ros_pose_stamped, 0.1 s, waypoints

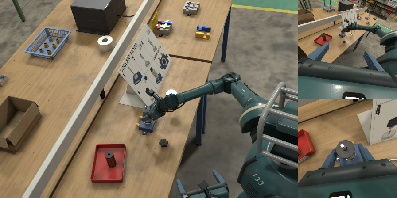R 549 -462 93, 65 -25 -72, -35 -93 1, 66. L 319 82 435, 28 -85 -44, -96 -29 -3, 110. Base. Camera 355 577 1390, 11 -66 -75, -99 -6 -9
right_pose: {position: {x: 0.5488, y: -0.4624, z: 0.0933}, orientation: {x: 0.913, y: -0.165, z: 0.366, w: 0.072}}
right_gripper: {position: 0.0664}
left_pose: {position: {x: 0.3186, y: 0.0818, z: 0.4349}, orientation: {x: 0.678, y: -0.510, z: 0.432, w: 0.305}}
left_gripper: {position: 0.1100}
base: {forward: 0.0000, left: 0.0000, turn_left: 0.000}

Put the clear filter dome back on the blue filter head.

right_pose: {position: {x: 0.5372, y: -0.4574, z: 0.1070}, orientation: {x: 0.914, y: -0.165, z: 0.366, w: 0.066}}
left_pose: {position: {x: 0.3184, y: 0.0820, z: 0.4346}, orientation: {x: 0.678, y: -0.510, z: 0.432, w: 0.305}}
base: {forward: -0.0006, left: 0.0001, turn_left: 0.000}
